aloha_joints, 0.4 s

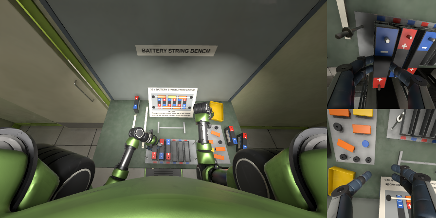R joints 1 -5 113 -39 -97 -109, 434 -293 1053, 0 0 -100, -17 99 0, 44, tips 0 -31 145, 12 30 147, -12 30 147. L joints -16 -24 115 47 -88 109, 253 66 988, -20 -11 -97, 0 -99 11, 28, tips 0 22 145, 12 -23 146, -12 -23 147. Torso joints 845. Base. Head 0 60. Camera 99 0 1834, 50 0 -87, 0 -100 0
[-0.276, -0.422, 2.012, 0.826, -1.533, 1.898, 0.22, 0.000, 0.022, 0.145, 0.012, -0.023, 0.146, -0.012, -0.023, 0.147, 0.010, -0.094, 1.969, -0.688, -1.690, -1.902, 0.35, 0.000, -0.031, 0.145, 0.012, 0.030, 0.147, -0.012, 0.030, 0.147, 0.845, 0.000, 0.000, 0.000, -0.001, 1.048]

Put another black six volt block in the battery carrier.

[-0.276, -0.415, 1.931, 0.830, -1.481, 1.841, 0.11, 0.000, -0.005, 0.133, 0.012, 0.003, 0.135, -0.012, 0.003, 0.135, 0.010, -0.095, 1.969, -0.688, -1.689, -1.901, 0.35, 0.000, -0.031, 0.146, 0.012, 0.029, 0.147, -0.012, 0.029, 0.147, 0.846, 0.000, 0.000, 0.000, -0.002, 1.046]
